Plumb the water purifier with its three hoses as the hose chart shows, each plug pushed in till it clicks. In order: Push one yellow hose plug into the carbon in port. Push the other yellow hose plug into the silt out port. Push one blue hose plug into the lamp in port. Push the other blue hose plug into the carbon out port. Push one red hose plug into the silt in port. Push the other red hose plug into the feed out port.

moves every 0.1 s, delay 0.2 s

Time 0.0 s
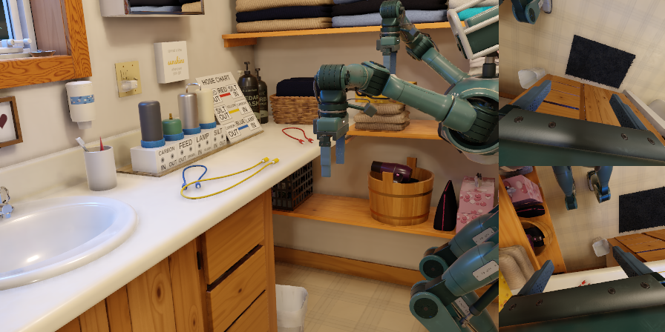C515 R625542684499600500456499410110e669523734 L547582535499600499455499411110e586536599

hold
B500501500
B502503501
B504506502
B506509502
B507513503
B508516504
B510518505
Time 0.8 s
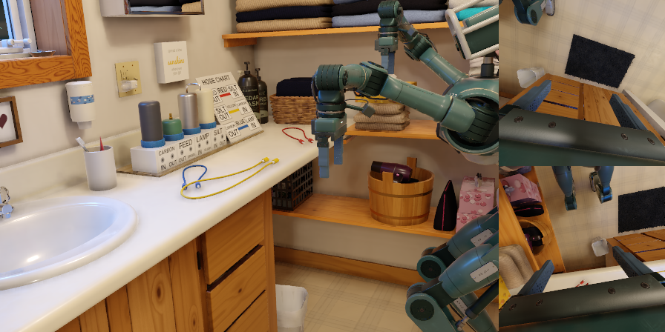C515 R623542682499600500456499410110e666523732 L546581533499600499456499410110e584536598

B512521505
B514523505
B515526506
B516528507
B517531508
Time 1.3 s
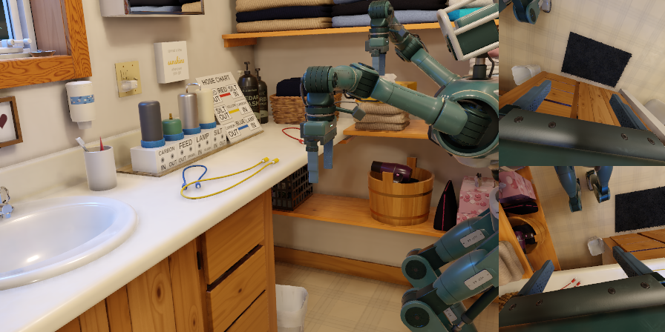C515 R612542674499600500458499409110e654523725 L537581524499600499457499410110e575536589

B518532508
B519534508
B520535509
B521537509
B521538509
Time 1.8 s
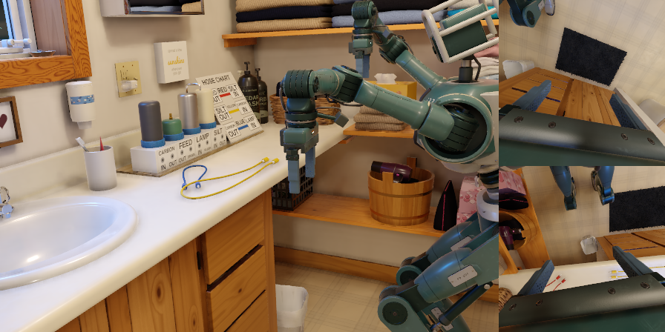C515 R594542660499600500460499408110e635523713 L524581508499600499460499408110e560536574

B522539510
B522539510
B522539510
B522540510
B522540510
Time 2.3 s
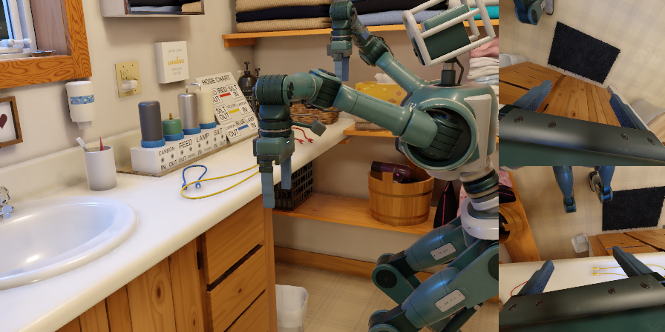C515 R573542643499600500464499407110e612523697 L509582488499600499463499407110e542536556

B522539509
B521537509
B521537509
B520536509
B520535509
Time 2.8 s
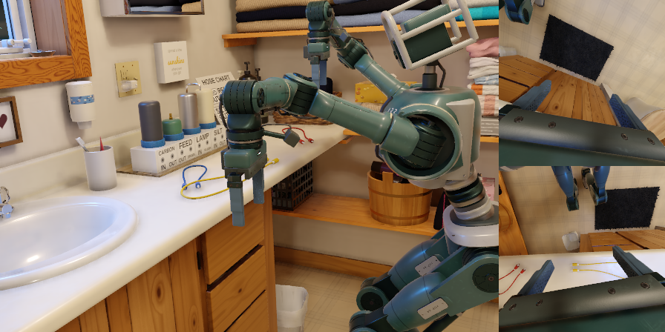C515 R553542625500600500467499406110e590523681 L494582468499600499467499406110e525536537

B519533508
B518532508
B516529507
B515527507
B514524506
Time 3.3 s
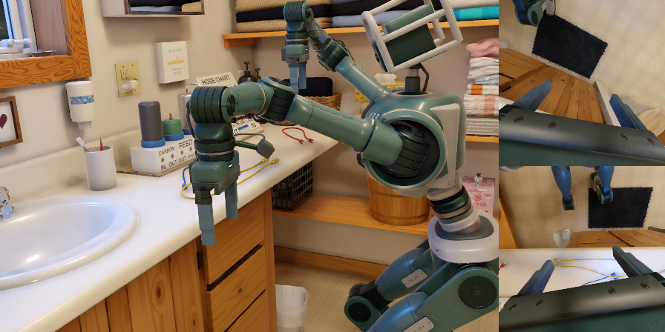C515 R535542608500600500470499405110e570523665 L481582450499600499470499405110e510536519

B513522506
B511520505
B509517504
B507514503
B506510503
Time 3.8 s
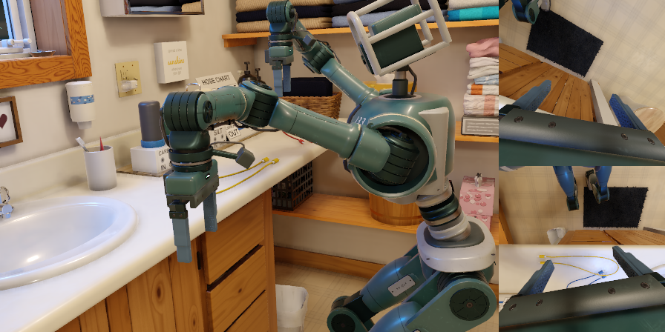C515 R523542596500600500472499404110e557523654 L473582436499600499472499404110e500536507

B505507502
B503504501
hold
hold
hold
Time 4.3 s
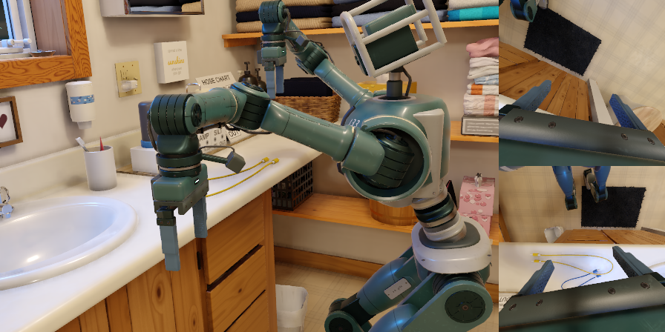C515 R518542592500600500473499404110e552523649 L470582431499600499473499404110e496536502

hold
hold
hold
R500500498499501500500
R501501495497503500500
R501502491495505499500
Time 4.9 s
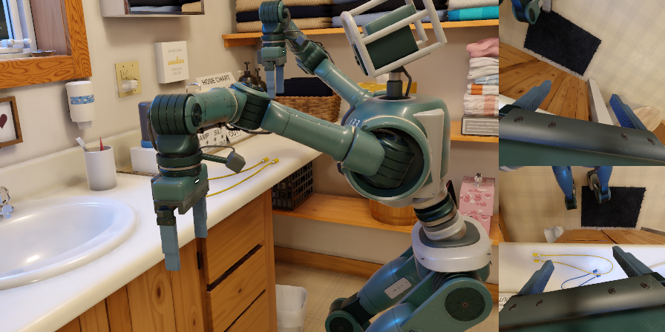C515 R519542592499600499473499404110e552523649 L470582431499600499473499404110e496536502

R502502488493506498500e502499501
R503502485492508498500e503498501
R504501482490510497500e503499502
R504501478488512496500e502500502
R504500475486514494500e503500503
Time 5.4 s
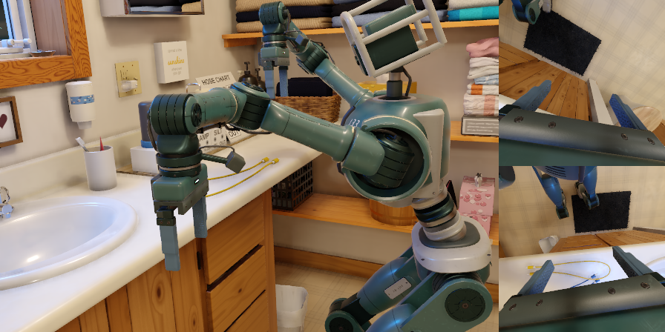C515 R520543585501599488462489408110e553522650 L470582431499600499473499404110e496536502

R505498472485517492500e504500503
R506495471484519490500e504500504
R506492469482520488500e504500505
R506488468480523485500e505500505
R505485467480525482500e505501505
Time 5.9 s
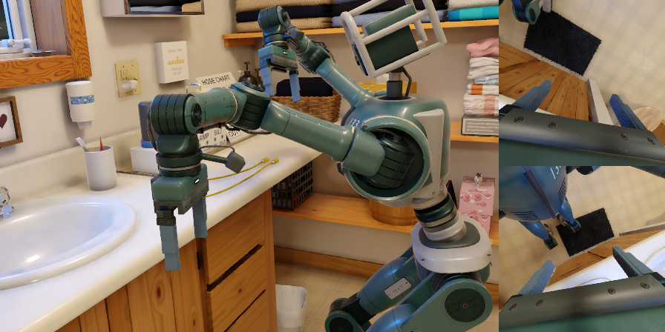C515 R523542571508591460434475430110e554522651 L470581431499600499473499404110e496536502

R503481467479526478500e505501505
R500477468478527475500e506500505
R497472470477528471500e506501506
R493469474476529467500e506501506
R487466478475530462500e507501506
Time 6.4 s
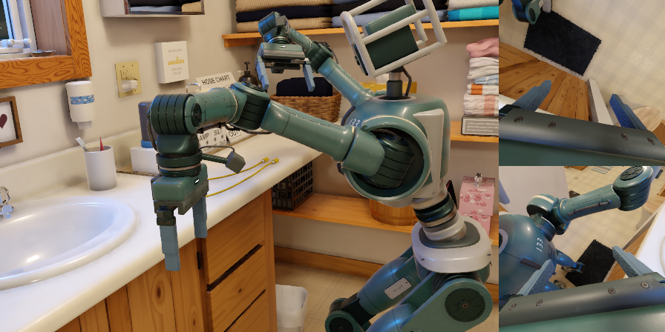C515 R524532553511564424403491478110e557522653 L470582431499600499473499404110e496536502

R481465484475529460500e507501506
R474464491474529456500e506502506
R467467499472528454500e507502507
R461470507470528451500
R456476515469527450500
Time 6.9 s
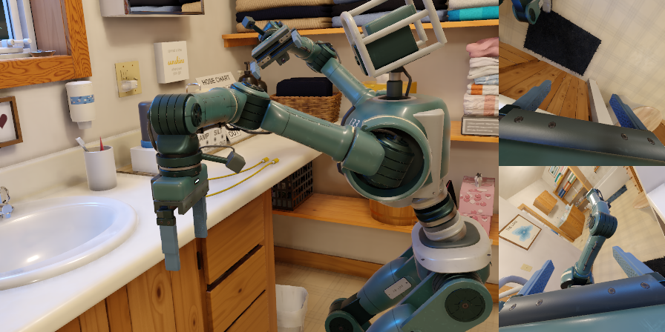C515 R514513544493519402425564517110e560522656 L470582431499600499473499404110e496536502

R451483524467527449500
R449493533465527450500
R449503541463527450500
R452513547462527452500e507502505
R454522548461527453500e504498501
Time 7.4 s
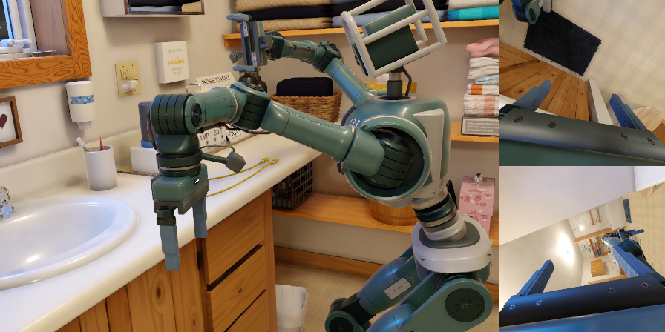C515 R492504554451490413505599486110e564523660 L470582431499600499473499404110e496536502

R458529545460528456500e501494496
R464535544461529459500e499492493
R472541545462531462500e499492492
R481544546463533466500e499492492
R487545558465537470500e500496496
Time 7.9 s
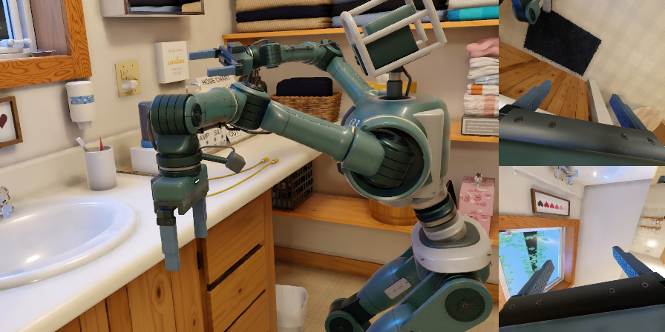C515 R466519581408507460540524411110e566521660 L470582431499600499473499404110e496536502

R492543576469541475500e502502503
R501543585473543479500e503507508
R512544584476543480500e503508509
R522544576478543481500
R530542566481542483500
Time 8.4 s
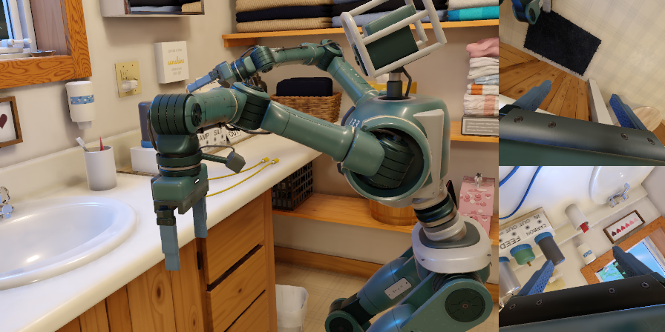C515 R462544619412545514466461414110e566521660 L470581431499600499473499404110e496536502

R536539557484539484500
R541534548486537485500
R543530541489536485500
R543525533491533486500
R541520526493529487500
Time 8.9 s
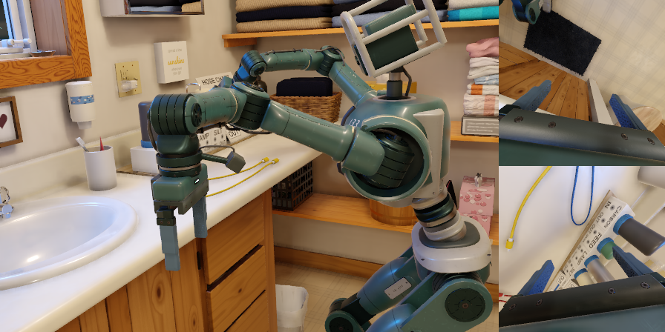C515 R481565651456578545410462477110e568526665 L470581431499600499473499404110e496536502

R540516521495527487500
R536512516497524488500
R533508512498521489500
R530506510498518490500
R525504507499515492500
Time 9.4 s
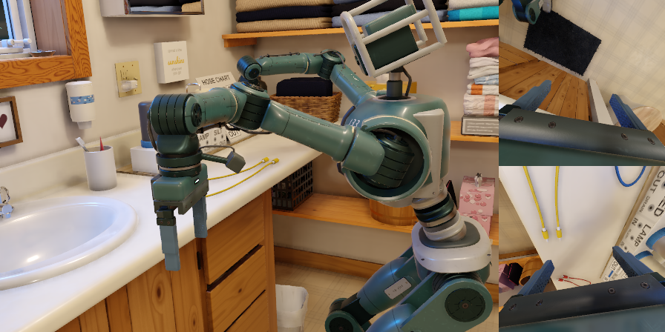C515 R502574663501588548406485529110e570529667 L470582431499600499473499404110e496536502

R521503505499513493500
R516502504499510494500
R511501503500507495500
R507500501500504497500
hold
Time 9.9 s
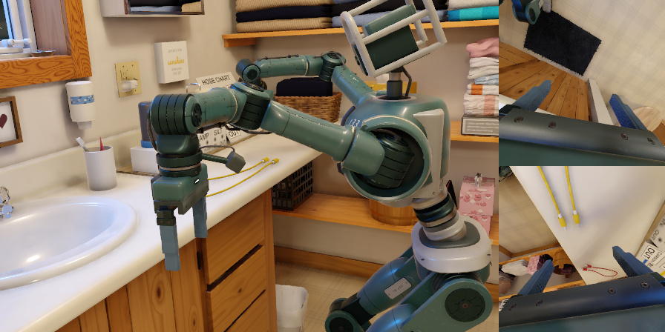C515 R514576666524587542415499552110e571531669 L470581431499600499473499404110e496536502

R501500501
hold
R500500500
hold
R498506499500500500460
R495517499501500500460e495499497
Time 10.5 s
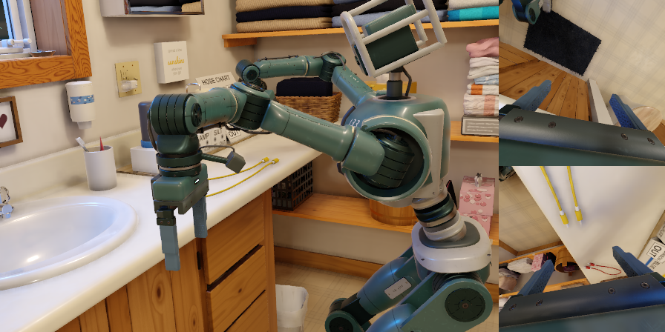C515 R515576667527587542416500554110e571531669 L470582431499600499473499404110e496536502

R494527499501499500460e493501498
R495531499500499500460e493507501
R497531500499499500460e494510503
R499527500500499500460
R500519500500500500464
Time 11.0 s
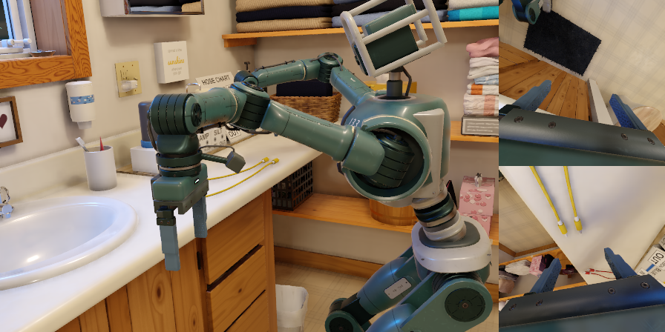C515 R513586666527586543415500553077e568532669 L470581431499600499473499404110e496536502

R500510500500500500500
R500504500
hold
hold
hold
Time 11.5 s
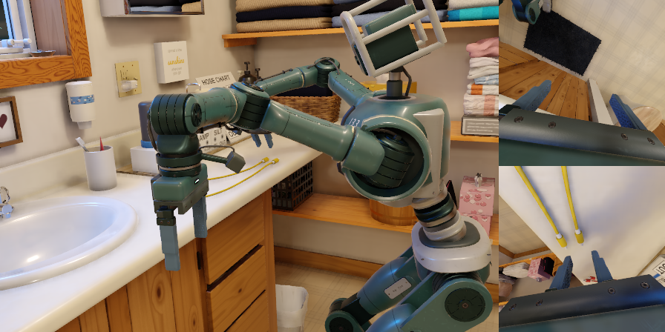C515 R513595666527586543415500553032e567536669 L470582431499600499473499404110e496536502

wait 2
R499513499
R499525499500501500500
R499528500
R499523500
R500518499
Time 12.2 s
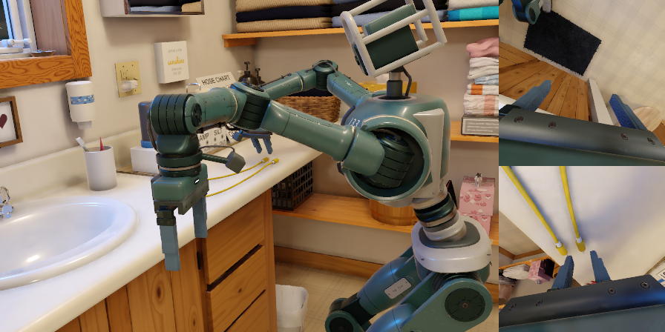C515 R512602666527586543415500553032e566538670 L470582431499600499473499404110e496536502

R501513500
R500507500
Re500498499
R500503500499500500500
hold
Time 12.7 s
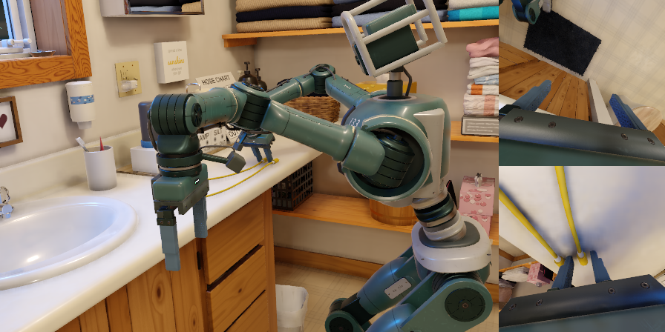C515 R512608666527586543416500553032e564541670 L470581431499600499473499404110e496536502

R500503500499500501468
hold
hold
R499503501500500500500
R499503502
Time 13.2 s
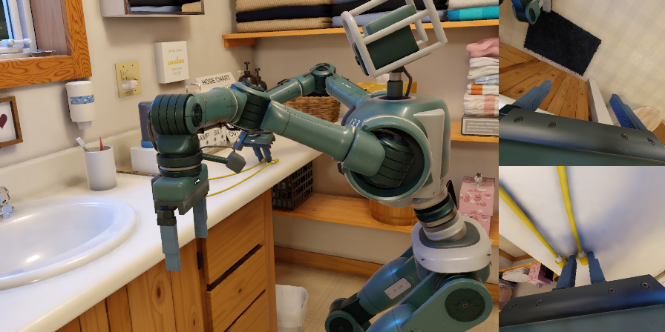C515 R513608665527587542415500553017e564540670 L470582431499600499473499404110e496536502

hold
R499501502
R499490501500497500500
R497477500500493500500
R493469496500488500500
R488469492500484500500
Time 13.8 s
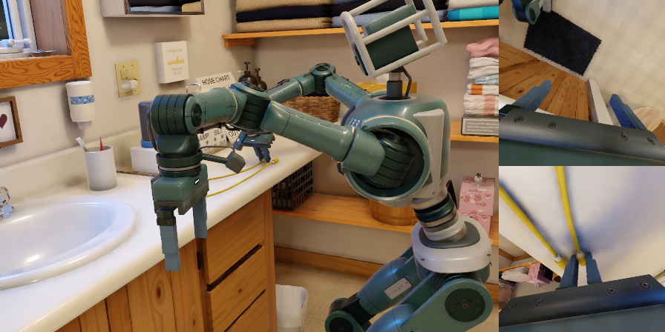C515 R512607666526586543415500552015e565540670 L470582431499600499473499404110e496536502

R481474488500482500500
R477480485501482500500e490487488
R473485484501482500500e486488486
R472489483500482500500
R471492483500482500500
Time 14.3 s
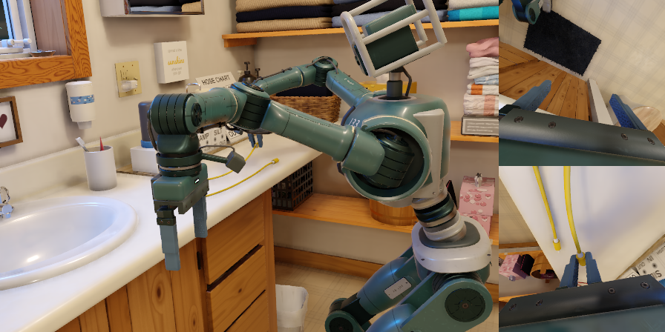C515 R505592661513586549403500526015e564534667 L470581431499600499473499404110e496536502

R470494483500482500500
R470496483500482500500
R470498483500482501500
R469500484500482501500
R469501484500482500500
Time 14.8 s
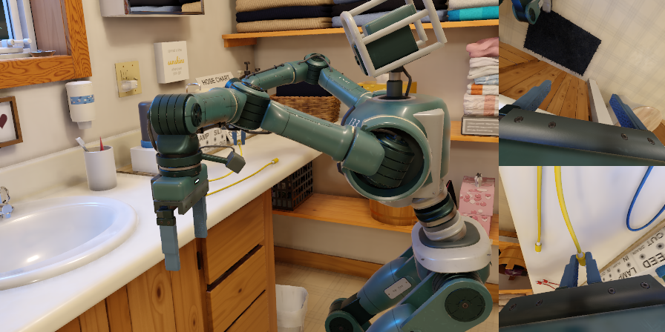C515 R489588651496586551400501492015e556531660 L470582431499600499473499404110e496536502

R468502485500482500500e486501488
R469502486500482501500e488501489
R468504486500482501500
R468505486500482501500
R468506488500482500500
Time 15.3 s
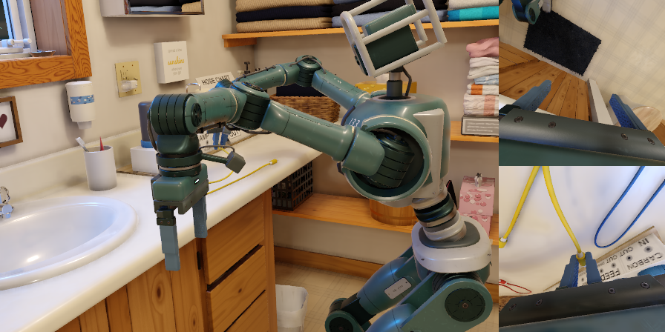C515 R472588643479586547409500459015e548532654 L470582431499600499473499404110e496536502

R468507489500482500500
R469509491500482501500
R468510494500482501500
R468511497500482501500e488513493
R469511500500483501500e489513493
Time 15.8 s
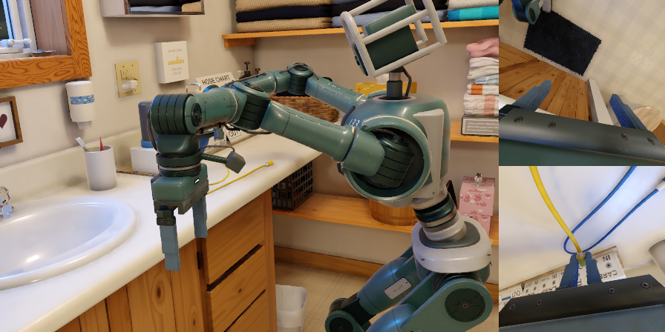C515 R455592636465586537428500431015e541538649 L470582431499600499473499404110e496536502

R472510505500486501500e489513493
R476508508500491500500e490514492
R485504507
R493501503
hold
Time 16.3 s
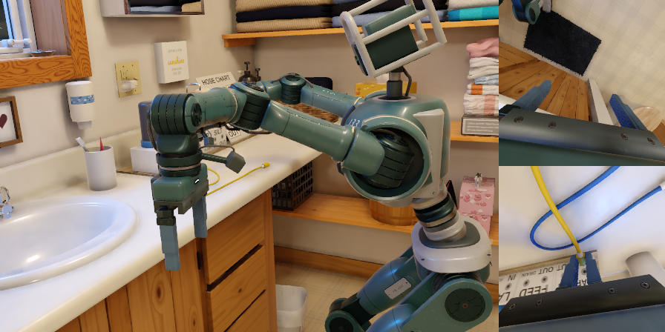C515 R439597637456586526449500414015e534546645 L470581431499600499473499404110e496536502

R500500500
hold
hold
hold
hold
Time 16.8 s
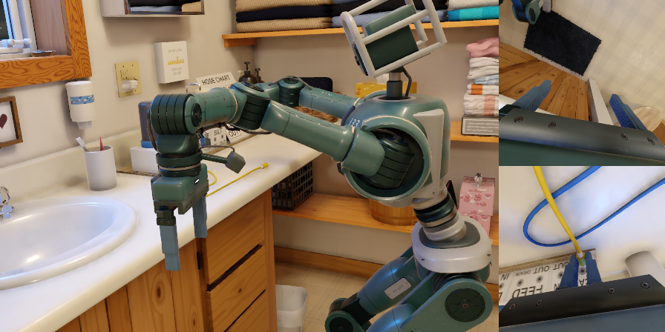C515 R437598638455586526450500413015e533547644 L470582431499600499473499404110e496536502

hold
R495499508
R491499515
R491501513
R493501508
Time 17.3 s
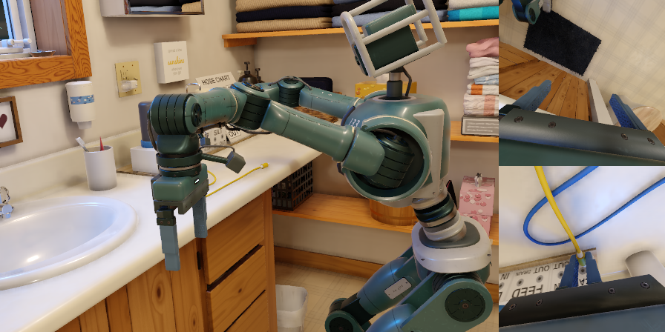C515 R436597639455586526450500414015e533547643 L470581431499600499473499404110e496536502

R492499505
R491499505
R494500504
hold
R498500502
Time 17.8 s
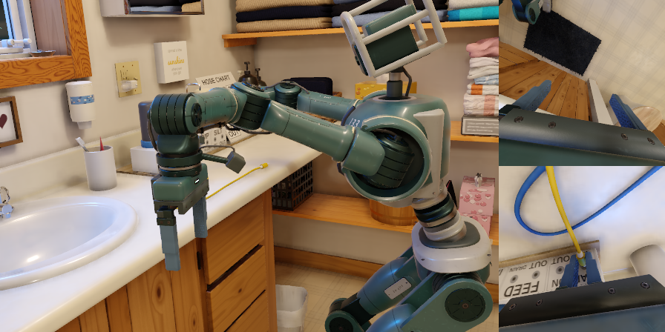C515 R431598644456586526450500413015e530551640 L470582431499600499473499404110e496536502

hold
hold
R494499504
R491499506
R490500507
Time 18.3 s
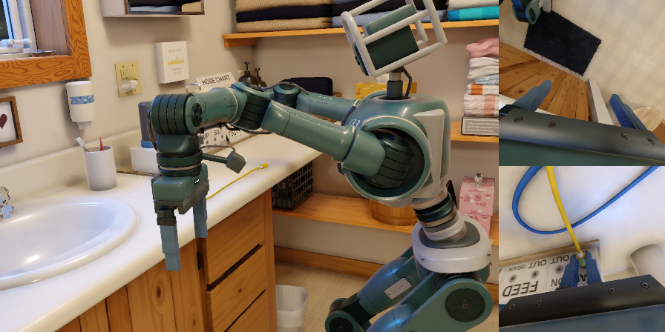C515 R431598644456586526450500413015e530551639 L470581431499600499473499404110e496536502

R489500508
R489500508
R491500507
R491500507
hold
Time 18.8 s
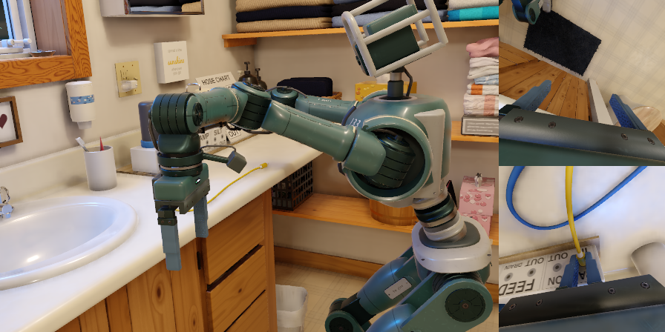C515 R429597645457587525450500413015e527554633 L470581431499600499473499404110e496536502

hold
R493500506
hold
R491500507
R490500508
hold
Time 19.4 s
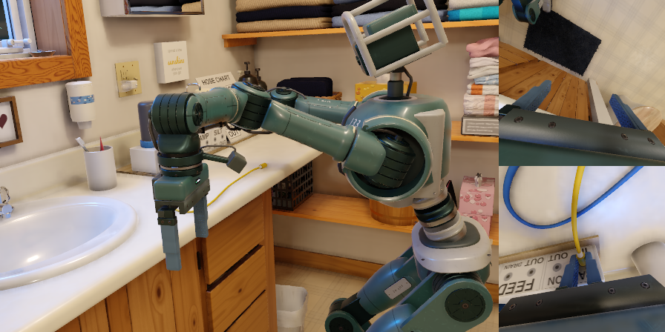C515 R428597645458587525450500414015e526555632 L470581431499600499473499404110e496536502

hold
hold
R496500505
R499500503
R501500502
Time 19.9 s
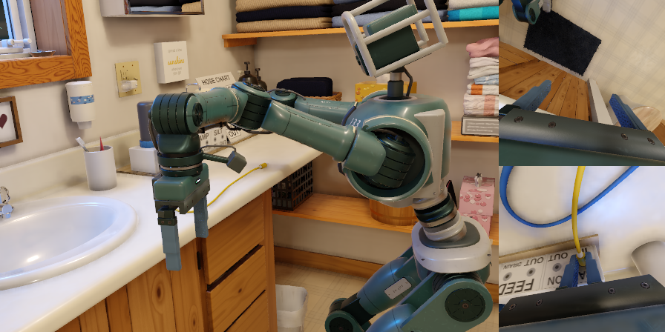C515 R427597646458587525450500414015e525555630 L470581431499600499473499404110e496536502

R502500501
hold
hold
R502499501500500500518
hold
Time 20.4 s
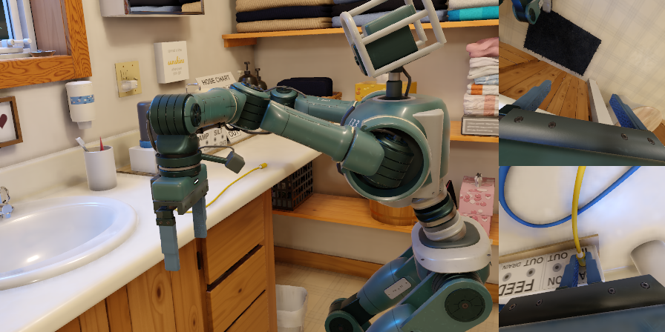C515 R428598646455586526450500413015e527554635 L470582431499600499473499404110e496536502

hold
hold
R501499499
R507489497
R514479494500501500500
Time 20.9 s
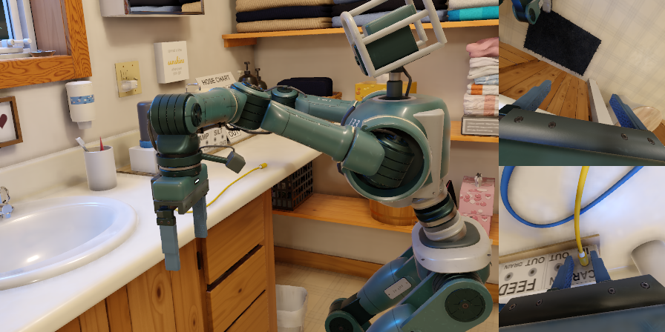C515 R428597646455586526450500413033e528553636 L470582431499600499473499404110e496536502

R522476493500505500500e516475517
R527481493500509500500e517473515
R528485495500513500500e514478511
R527489496500516499500
R527492497500518499500
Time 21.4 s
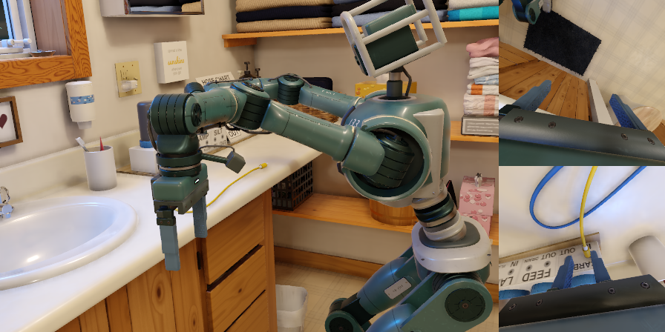C515 R437588643457585529444500417033e534543643 L470582431499600499473499404110e496536502

R528494498499519500500
R528496499499518500500
R527496499500518499500
R528497500500518499500
R529498500500518499500e507489501
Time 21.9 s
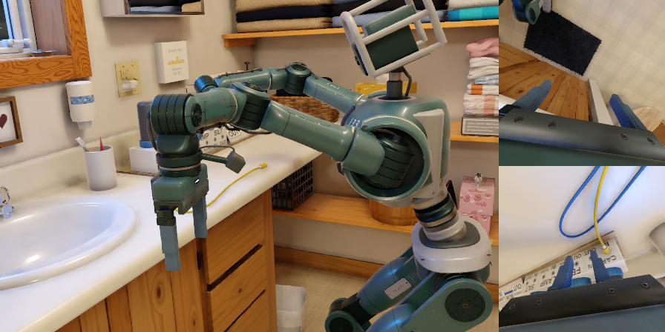C515 R452584642468586541420499439033e540536646 L470581431499600499473499404110e496536502

R528499501500518500500
R528499500500518500500
R529500502499519499500
R529501502499519499500
R528501502500518500500
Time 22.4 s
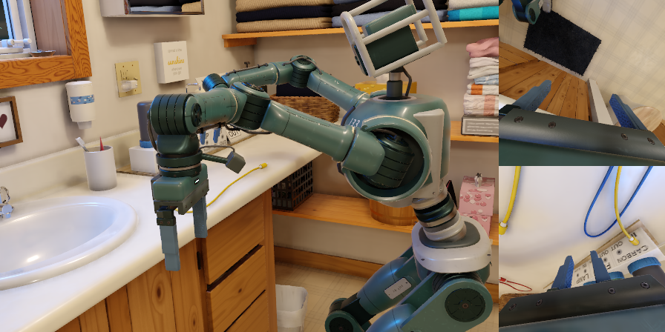C515 R468583642484586549405500469033e543532648 L470582431499600499473499404110e496536502

R528502503500518500500
R528503503500518500500e507496505
R528503503500518499500e508496505
R529503503500518499500e509498507
R528505503499518500500e509499509
